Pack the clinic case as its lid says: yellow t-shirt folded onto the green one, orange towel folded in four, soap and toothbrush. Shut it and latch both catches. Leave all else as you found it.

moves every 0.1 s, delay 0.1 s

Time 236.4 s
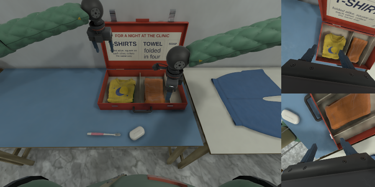C551 R539623349501600505525495597076e653523327 L452598406500599514600500500072e348559327 E500550

R512486489496507501500e513499487
R508491492497504501500e508501492
R504495496
R501497498500501500500
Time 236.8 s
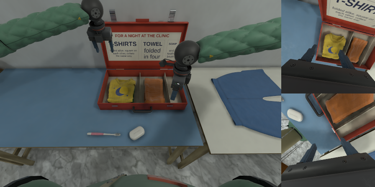C551 R544618345500600500533500594079e660521319 L452598406500599514600500500072e348559327 E500550

hold
hold
hold
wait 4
R496500496500501500503
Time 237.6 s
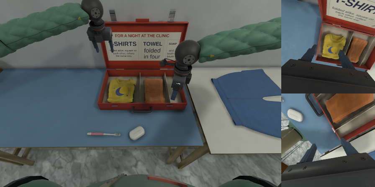C551 R544618345500600500534500594079e660521319 L452598406500599514600500500072e348559327 E500550

R491501493500503500506
R485503490500505500500
R480505486500507500505
R475507482500509500500e476500524
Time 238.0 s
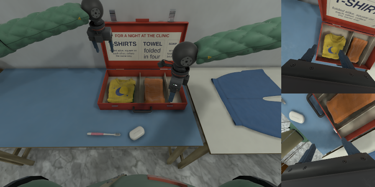C551 R539619342500600500539500592091e655521324 L452598406500599514600500500072e348559327 E500550

R472509480500511500505
R470511479500512500500
R469512478500512500505
R469514478500511500500e463509530
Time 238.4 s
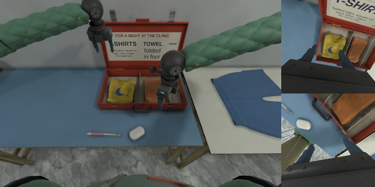C551 R527624334500600500554500584101e641522336 L452598406500599514600500500072e348559327 E500550

R471515479500511500504e463511528
R474515481500510500500e468514524
R476515482500509501503e470517521
R478516484500508501500e472518519
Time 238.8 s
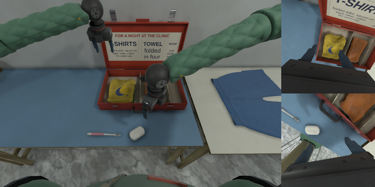C551 R515631325501600500567500574107e626526347 L452598406500599514600500500072e348559327 E500550

R480517485500508500500e473518518
R482518485500507500500
R484518487500506501500
R486518489500506501500
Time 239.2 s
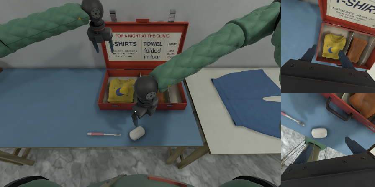C551 R506639319500600500575500566107e614535354 L452599406500599514600500500072e349559327 E500550

R488518490500505500500
R489520490500504500500e483519509
R492520492500504500500
R493521494500503500500
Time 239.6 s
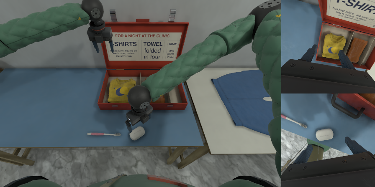C551 R500648315500600499580500561107e606543358 L452598406500599514600500500072e349559327 E500550

R495520495501502500500
R497517495
R498513497500501501500e497511501
R499510498
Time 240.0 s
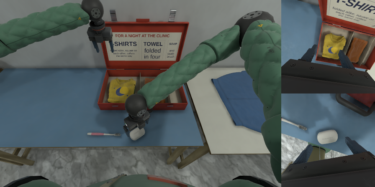C551 R498656314500600500581500558107e602550360 L452598405500599514600500500072e349559327 E500550

R500506498500501500500
R500502498
hold
hold
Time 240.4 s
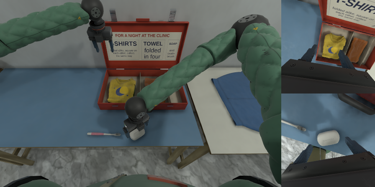C551 R498659313500600499582500557107e601552360 L452598405500599514600500500072e349559327 E500550

hold
R501499499
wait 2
R502499499
hold
R501499499
hold
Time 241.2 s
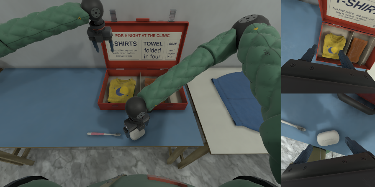C551 R498659314500600499582500557107e602552360 L452598406500599514600500500072e349559327 E500550

hold
R501501499
R501503499
R501506498
R501508498
R501510499
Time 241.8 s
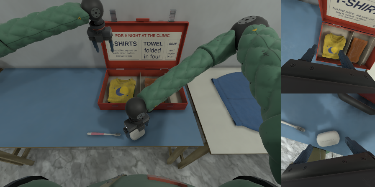C551 R498661313500600499582500557107e602554360 L452598406500599514600500500072e349559327 E500550

R501512499
R501513499501500500500
R501513499e498507501
R501511499
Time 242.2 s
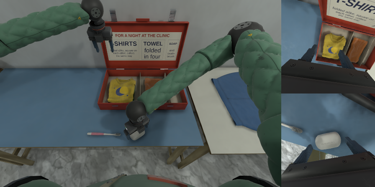C551 R498667313500600500582500557107e601558360 L452598406500599514600500500072e349559327 E500550

R501509499
R501506498
R501504499
hold
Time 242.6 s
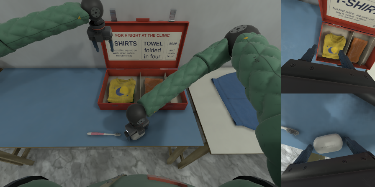C551 R498670313500600500582500557107e600561360 L452598406500599514600500500072e349559327 E500550

hold
R501499499500499500494
hold
hold
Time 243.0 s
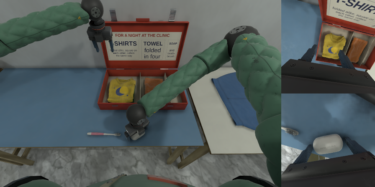C551 R498671313500600500582500558107e600561360 L452598406500599514600500500072e349559327 E500550

R501499499500500500494
hold
R501499499500500500494
hold
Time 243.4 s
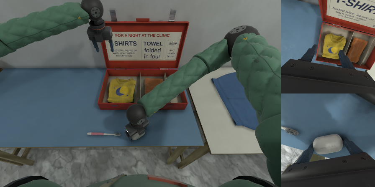C551 R498671313500600500581500558089e600561360 L452598406500599514600500500072e349559327 E500550

R501499499501500500494
hold
R500499498500500500494
hold
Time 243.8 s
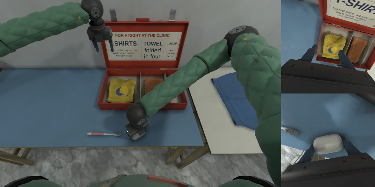C551 R498671313500600501581499558085e600561360 L452598406500599514600500500072e349559327 E500550

R501499499500500500494
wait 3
R501499499500500500504
hold
hold
R501496499
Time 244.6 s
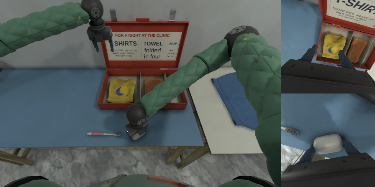C551 R498671313500600500581500558084e600561360 L452598406500599514600500500072e349559327 E500550

R501494499
R501491499
R501488499
R501485500500500501500
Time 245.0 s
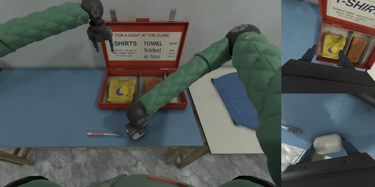C551 R498668313500600500582500558084e601559360 L452598405500599514600500500072e349559327 E500550

R501483500e506486499
R503482500500499500500e504484499
R503480501e506484499
R504479502500499500500e509483497 Le504504503
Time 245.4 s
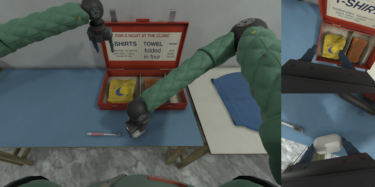C551 R499660314500600500581500559084e603552360 L452598405500599514600500500072e349559327 E500550

R506477503500498500500e512482496
R509478505500497500500e516481494 Le504503503
R512479508500496500500e519478493
R518479513500493500500
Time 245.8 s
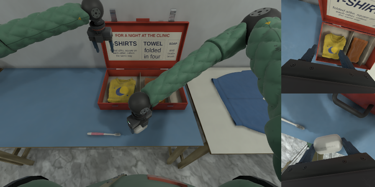C551 R502651317500600500578500562084e609543357 L452598406500599514600500500072e349560327 E500550

R523480516500491500500
R526481519500491500500
R528483521500490500500e535478481
R530485523500489500500
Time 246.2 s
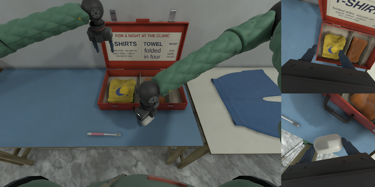C551 R513644325499600500568501573084e623533350 L452598405500599514600500500072e348560327 E500550

R529488523500489500500
R529492523500489500500
R527495521501489500500e525492482
R527497522501489500500
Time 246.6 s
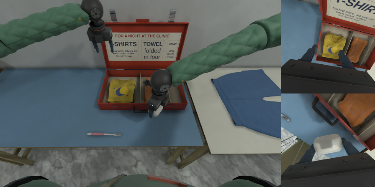C551 R525641336499600500555501583084e637528341 L452599406500599514600500500072e348560327 E500550

R527498524500488499500
R528499525500488499500
R528499526500488500500
R528499526500488500500e525515482
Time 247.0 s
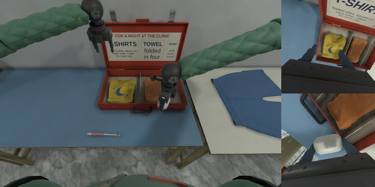C551 R537641347500600499539501592084e648527332 L452599406500599514600500500072e348560327 E500550

R528499526501488500500e525519482
R527499525501488500500
R525498524500489500500
R523498523500489500500
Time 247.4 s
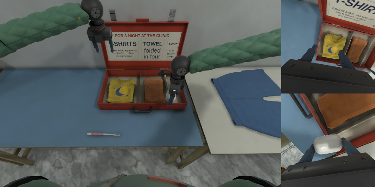C551 R548640359499600500522501598084e657531324 L451598406500599514600500500072e348560327 E500550

R521498521501490500500
R517499518501492500500
R515500515500493500500
R513503513500495499500e499502502
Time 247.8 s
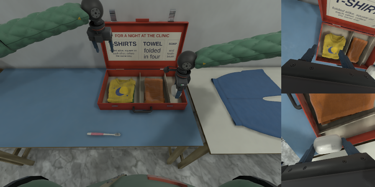C551 R556640367499600500510500600084e661532321 L452598406500599514600500500072e348560327 E500550

R510506511501496499500e496502505
R508509509501496500500e498507504
R507511506500497500500e500517503
R506511505500498500500e502521502
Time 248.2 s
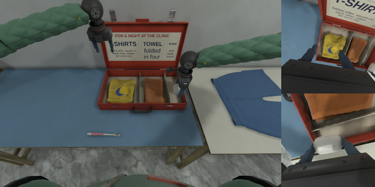C551 R560644371500600500503500600084e662533320 L452598406500599514600500500072e348560327 E500550

R504510504500498500500e499519504
R503508503e497514505
R502506502500499500500e497510505
R501503501e495505506
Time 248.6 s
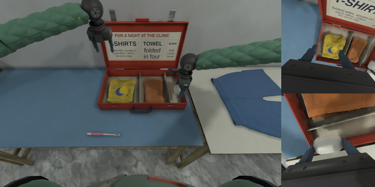C551 R562649374500600500501500600084e663540320 L452598406500599514600500500072e348560327 E500550

R500503500
R500501499
hold
hold
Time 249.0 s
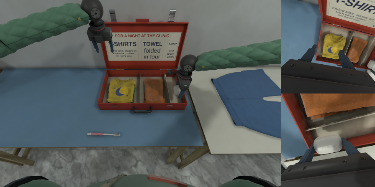C551 R562651374500600500501500600084e663541320 L452598406500599514600500500072e348560327 E500550

hold
hold
R499498499
R498498499
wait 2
R500498498
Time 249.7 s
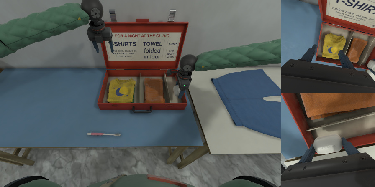C551 R562651374500600500501500600084e663541320 L452598406500599514600500500072e348560327 E500550

hold
R500500499
R500503499
R500506499
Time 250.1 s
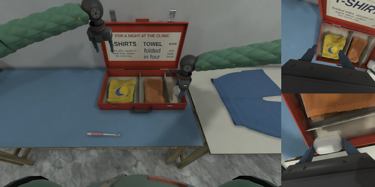C551 R562651374500600500501500600084e663541320 L452598406500599514600500500072e348560327 E500550

R500508499
R500511499
R499513499501499500500
R499514499
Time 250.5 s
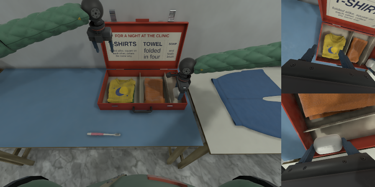C551 R562657374500600500500500600084e662544322 L452598406500599514600500500072e348560327 E500550

R499514500e491507510
R500514500
R500514499
R500513498
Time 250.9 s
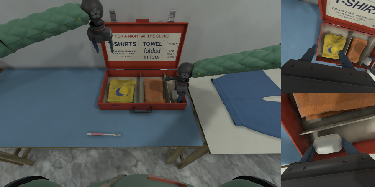C551 R562664374500600500500500600084e661547323 L452599406500599514600500500072e348560327 E500550

R500509499
R500506499
R500504499
hold
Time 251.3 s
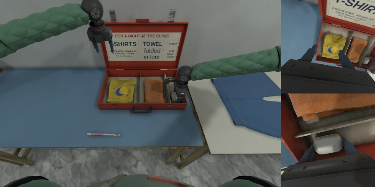C551 R562668374500600500500500600084e660549324 L452599405500599514600500500072e348560327 E500550

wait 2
R500499499
R500500499
R500502499
R500502499
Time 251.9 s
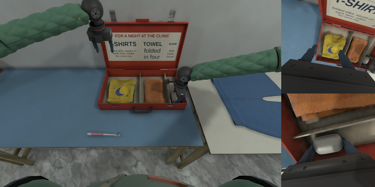C551 R562668374500600500500500600084e660550324 L452599405500599514600500500072e348560327 E500550

R499502499
R499501499
R500501499
R500502499
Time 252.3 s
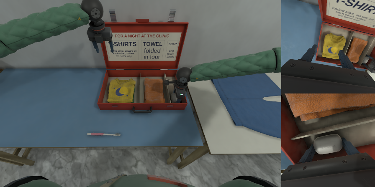C551 R562670374500600500500500600084e660550325 L452599405500599514600500500072e348560327 E500550

R500502499
R500498499
hold
hold
hold
